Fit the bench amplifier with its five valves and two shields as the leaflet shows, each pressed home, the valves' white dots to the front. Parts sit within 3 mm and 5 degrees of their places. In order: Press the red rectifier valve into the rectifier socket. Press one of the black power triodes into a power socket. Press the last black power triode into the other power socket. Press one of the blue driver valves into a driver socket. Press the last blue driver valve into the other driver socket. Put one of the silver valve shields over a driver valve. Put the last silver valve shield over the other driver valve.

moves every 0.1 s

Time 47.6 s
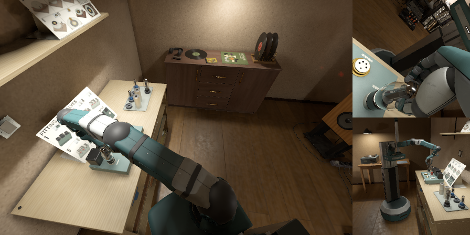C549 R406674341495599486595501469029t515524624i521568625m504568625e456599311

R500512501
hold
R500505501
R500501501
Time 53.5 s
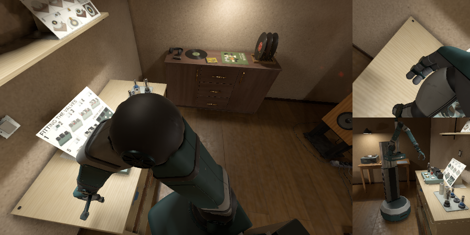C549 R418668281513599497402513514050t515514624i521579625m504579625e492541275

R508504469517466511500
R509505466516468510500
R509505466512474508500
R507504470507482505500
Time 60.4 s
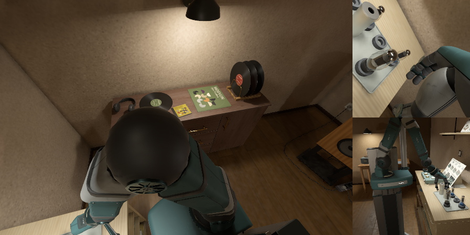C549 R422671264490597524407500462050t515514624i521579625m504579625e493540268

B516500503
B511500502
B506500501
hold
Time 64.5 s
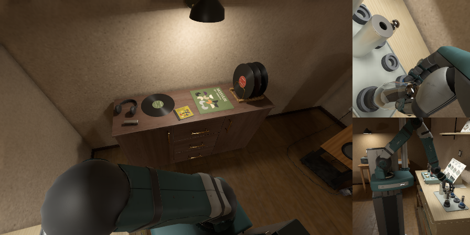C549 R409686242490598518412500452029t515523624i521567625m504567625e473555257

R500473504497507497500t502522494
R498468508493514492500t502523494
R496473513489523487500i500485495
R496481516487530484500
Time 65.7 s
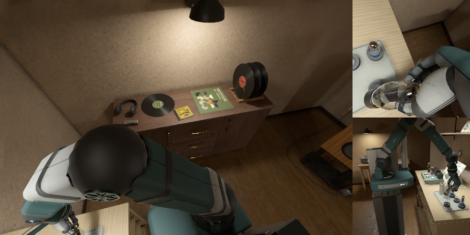C549 R407668258526584452445554563028t515524624i522567625m505568625e478549269

R501496518497538485500
R501495518499538485500t503523493m500492497
R502496517501538485500
R502496516503538485500
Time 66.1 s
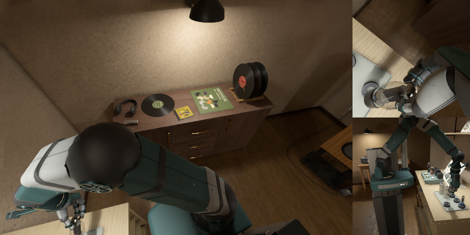C549 R407666265512579440500561580028t515524624i522567625m504567625e475552272

R501495515504537485500
R501495515506537484500
R501495514508537484500
R501495513510536484500
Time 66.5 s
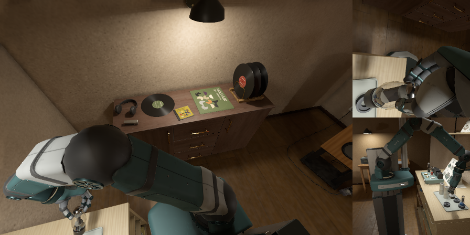C549 R407664272498584446556546569028t515524624i522567625m504567625e470556274

R501494513512535483500
R500494513514534483500
R499494515516534483500
R499493517517532484500
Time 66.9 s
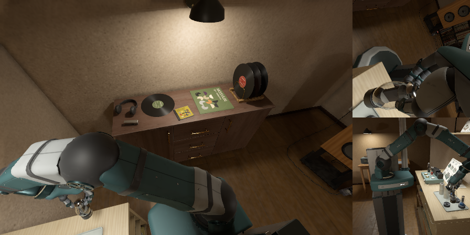C549 R407661279498594467592514536028t515524624i522567625m504567625e463564276

R499493520514526487500
R500494520510518491500
R500496513505510495500
hold
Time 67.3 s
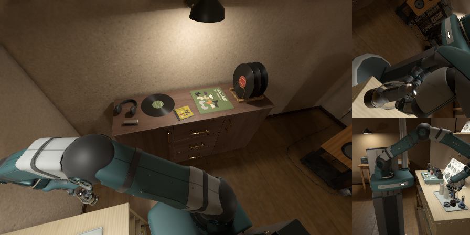C549 R407659286503598479599500515028t515524624i522567625m504567625e459570279

hold
hold
R501500501
B496500500
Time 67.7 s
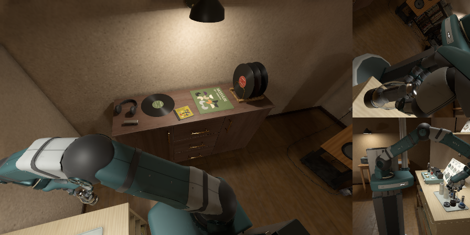C549 R407659286503598479599500515028t515524624i522567625m504567625e459570279

B489500499
B480500498
B471500496
B463500495
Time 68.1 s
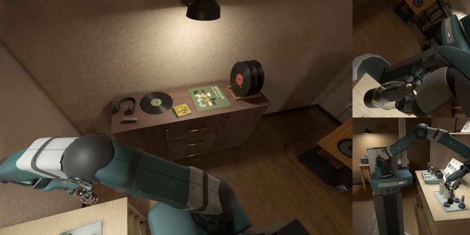C549 R407659286503598479599500515028t515524624i522567625m504567625e458570281

B456500494
B450500493
R500499499 B445500492
Rt504523493 B440501492
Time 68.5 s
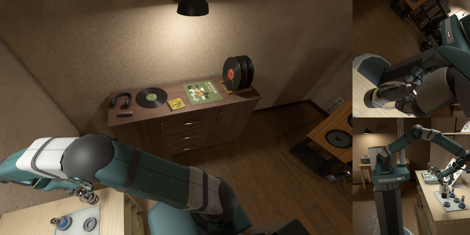C549 R407659286503598479599500515028t515524624i522567625m504567625e457570282

B435501491
B431501492
B430500493
B429501492
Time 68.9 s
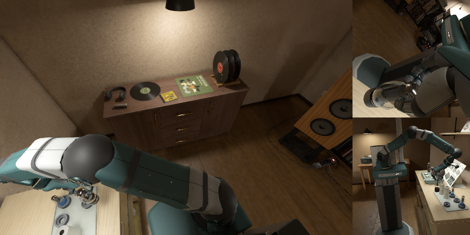C549 R407659286503598479599500515028t517524624i522567625m504567625e457570283

B429501490
B431501492
B432500493
B436500493
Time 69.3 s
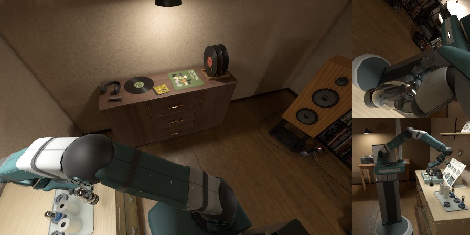C549 R407659286503598479599500515028t517524624i522567625m504567625e457570283

Rt501523493 B439501492
B444501492
B450500494
B457500496
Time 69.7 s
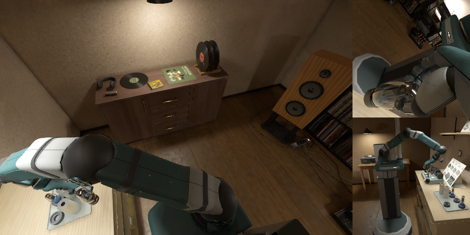C549 R407659286503598479599500515028t516524624i522567625m504567625e457570282

B465500495
B473500496
B480500498
B488500498
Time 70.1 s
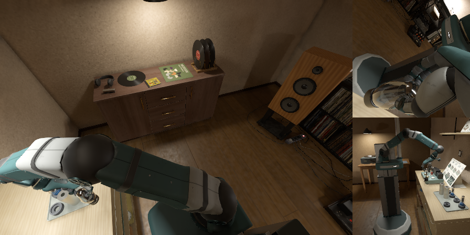C549 R407659286503598479599500515028t516524624i522567625m504567625e458570280

B496500501
B500500511
B501500526
R500500498 B501500542
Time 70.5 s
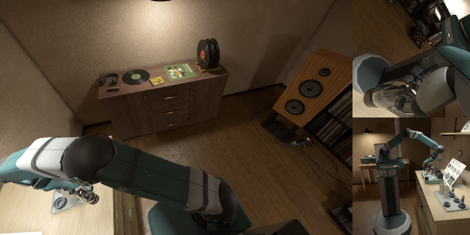C549 R407659286503598479599500515028t516524624i522567625m504567625e459570280

B500500555
R500500498 B500500564
B500500569
B500500571
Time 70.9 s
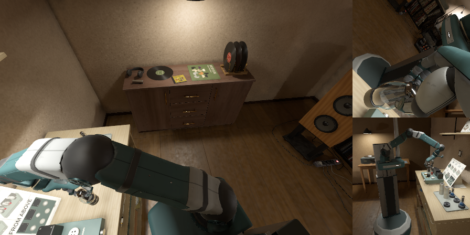C549 R407659286503598479599500515028t516524624i522567625m504567625e459570281

B500500570
B500500566
B500500557
B500500545
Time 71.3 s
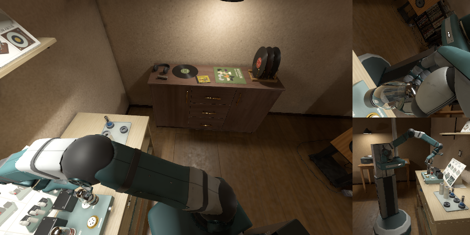C549 R407659286503598479599500515028t516524624i522567625m504567625e459570280

B500500532
R501499502 B500500517
R501499503
hold
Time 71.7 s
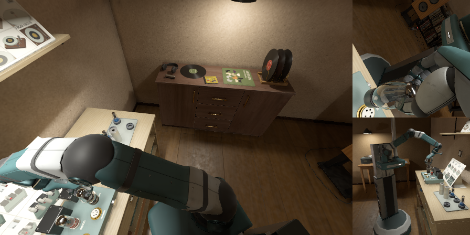C549 R407659286503598479599500515028t516524624i522567625m504567625e459570279

hold
hold
R498500501
R487504509500502500500t500523493m500493498
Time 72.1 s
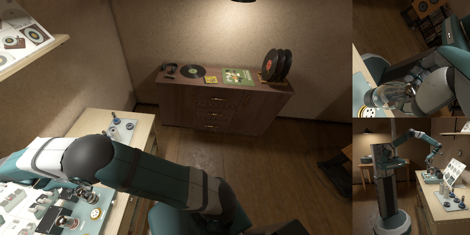C549 R406659287503598479599500515028t516524624i522567625m504567625e458571279

R475508516500503500500
R473509518500503500500
R477508515500503500500
R486505509
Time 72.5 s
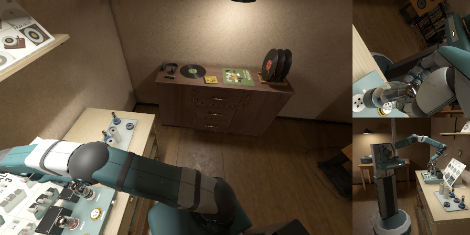C549 R396663294503598479599499510028t514524624i522567625m504568625e452585283

R492503505
R496501502
R498500500
Rt503522493m501491497
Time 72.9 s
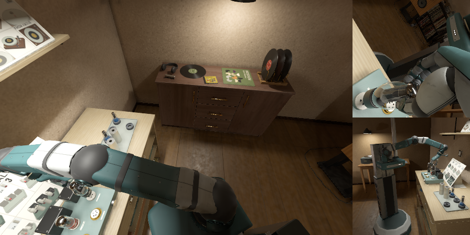C549 R394664294502598479599500510028t514524624i522567625m504568625e450589284

hold
hold
R500503500
R500507500
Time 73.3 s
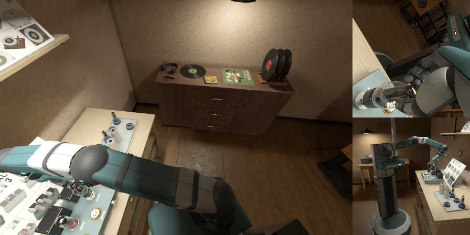C549 R394665294502598479599500510028t515524624i522567625m505568625e450589284

R500511500
R501513501499499500500
R501511501
R500508500500500500500
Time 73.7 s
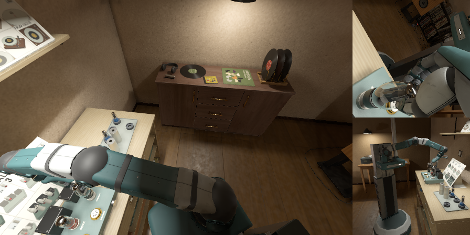C549 R394669294503598478599500511028t515524624i522567625m505568625e449591284

R500506500
R500505500
R500505500
R500504500
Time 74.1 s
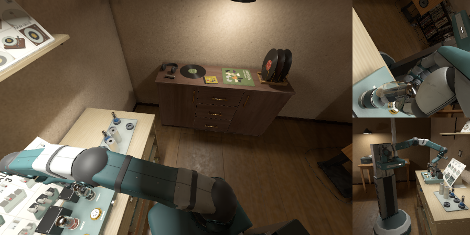C549 R394671295502598479599500511028t516524624i522567625m505567625e448593284

R500504500
hold
hold
hold
R501505499
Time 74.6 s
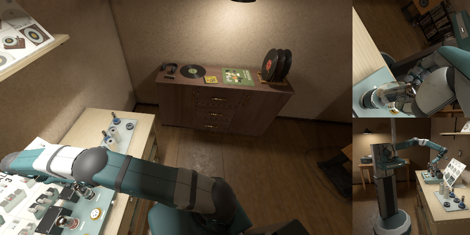C549 R394672295502598478599500511028t516524624i522567625m505567625e448593285

R500508499
R500510499
R500511499
R500511499
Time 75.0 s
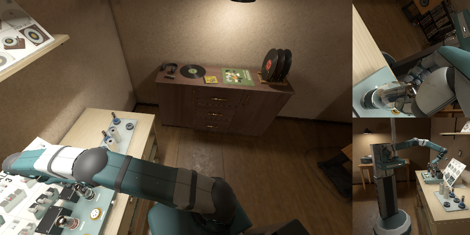C549 R393674295502598478599500511028t516523624i522567625m505567625e448594285

R500512498
hold
hold
R500506499
